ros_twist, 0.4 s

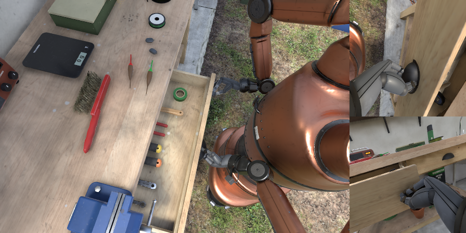R 347 -138 39, 61 70 -38, 78 -62 11, 0, tips 12 35 104, 19 41 105, 4 39 104, -10 42 103. L 348 127 51, 90 -44 3, -10 -14 99, 5, tips 15 -30 102, 14 -49 103, 4 -46 102, -10 -54 101. Camera 433 355 813, 6 -40 -91, -97 -24 4

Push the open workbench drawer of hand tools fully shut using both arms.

right_twist: {linear: {x: 0.117, y: -0.001, z: -0.002}, angular: {x: 0.00, y: 0.00, z: 0.00}}
right_gripper: {position: 0.000}
right_thumb: {thumb_x: 0.000, thumb_y: 0.000, thumb_z: 0.000}
right_index: {index_x: 0.000, index_y: 0.000, index_z: 0.000}
right_middle: {middle_x: 0.000, middle_y: 0.000, middle_z: 0.000}
right_ring: {ring_x: 0.000, ring_y: 0.000, ring_z: 0.000}
left_twist: {linear: {x: 0.114, y: -0.001, z: -0.001}, angular: {x: 0.00, y: 0.00, z: 0.00}}
left_gripper: {position: 0.000}
left_thumb: {thumb_x: -0.003, thumb_y: 0.000, thumb_z: 0.000}
left_index: {index_x: 0.000, index_y: 0.000, index_z: 0.000}
left_middle: {middle_x: 0.000, middle_y: 0.000, middle_z: 0.000}
left_ring: {ring_x: 0.000, ring_y: 0.000, ring_z: 0.000}
